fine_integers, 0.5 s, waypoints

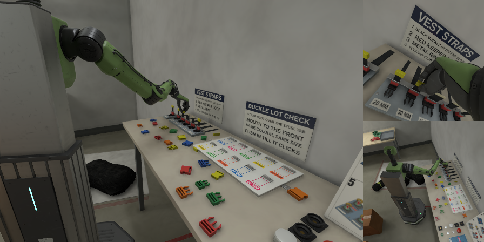R 541 -590 99, 5 -6 -100, 29 -95 8, 3, tips 15 38 124, 25 56 125, 6 57 125, -10 43 56. Base. Camera -693 -406 439, 94 -13 -32, -14 -99 1
54092,-59035,9862,30364,4556,614,318,1510,3818,12446,2471,5567,12517,637,5704,12456,-989,4269,5578,0,0,0

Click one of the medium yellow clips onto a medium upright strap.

54175,-58950,9857,30412,4559,526,0,1892,5934,11635,2194,4493,12080,523,4726,12025,-988,4273,5570,0,0,3
